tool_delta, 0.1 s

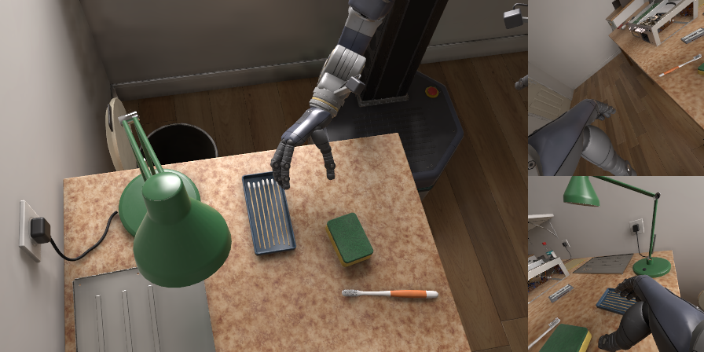R 117 965 491, 17 59 -79, -96 -10 -28, 81, tips 15 0 125, 21 96 126, 4 96 125, -12 97 122, -27 96 107. L 527 825 567, 0 100 0, -25 0 97, 96, tips 15 12 123, 21 -106 124, 4 -106 125, -13 -107 122, -28 -104 102. Camera 1810, 3 89 46, 100 -3 0

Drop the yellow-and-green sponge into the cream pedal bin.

R527473531508501491503t500498500i500501500m500501500r500500500l500501499 L500500500500500500500
